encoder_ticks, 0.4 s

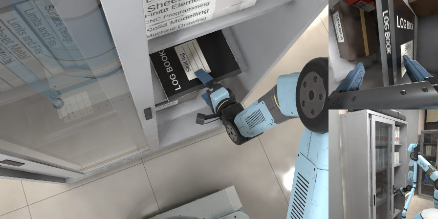R joints -65 52 9 129 -25 -54 82, 256 620 -21, -15 82 -55, -10 54 84, 94. Camera 19 343 1057, 8 22 -97, 94 -35 0
1303,2642,2149,3515,1765,1431,2981,94

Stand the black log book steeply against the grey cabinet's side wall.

1306,2639,2140,3550,1765,1419,2970,94
